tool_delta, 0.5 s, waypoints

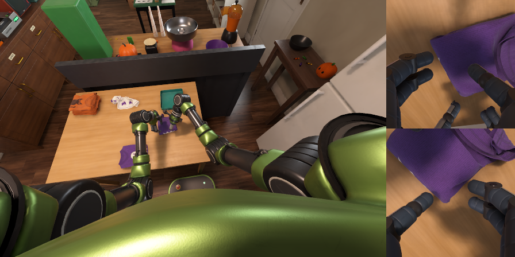R -135 800 426, -21 97 15, 38 -6 92, 42, tips 0 -30 145, 12 29 147, -12 29 147. L -232 799 403, 12 99 -4, 22 1 97, 41, tips 0 30 146, 12 -29 147, -12 -29 147. Base. Camera 882, 0 90 44, 100 0 0

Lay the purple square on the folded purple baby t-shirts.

R490491550503498495499t500500500i500500500m500500500 L504496552501499492499t500500500i500500500m500500500
